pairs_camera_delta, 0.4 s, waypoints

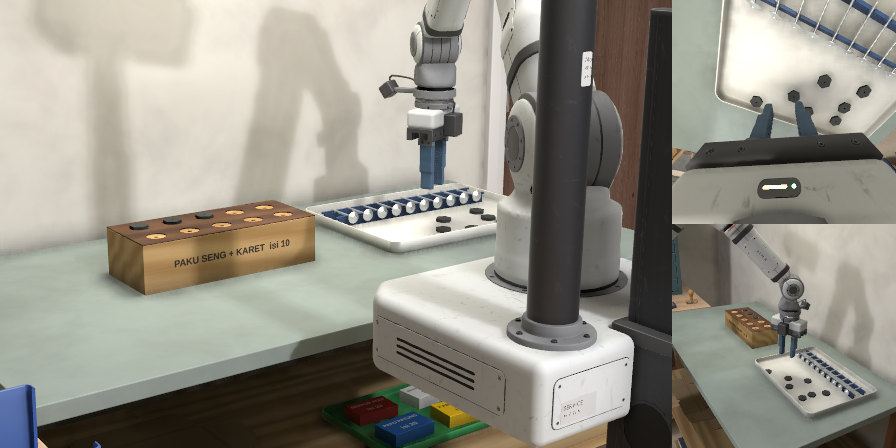R 160 -74 1856, 0 97 25, 48 -22 85, 31. Base. Camera 506, 0 -97 -26

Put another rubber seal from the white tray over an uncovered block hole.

position x=+20 y=+48 z=+22 rotation rx=+0.1 ry=+0.1 rz=-0.2 | base forward=+0 left=+0 turn_left=+0.0
